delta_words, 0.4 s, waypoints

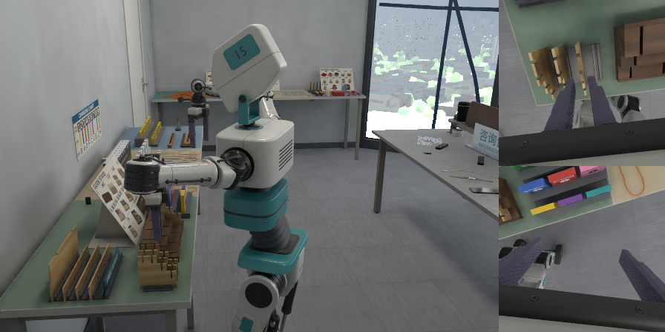R -231 541 2042, 0 100 0, 34 0 94, 128. L -315 703 1406, 0 100 0, -8 0 100, 22. Base. Camera 864, 0 31 95, 100 0 0

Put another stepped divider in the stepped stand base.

R right 0 L down 60 tipaway 0 B500500500
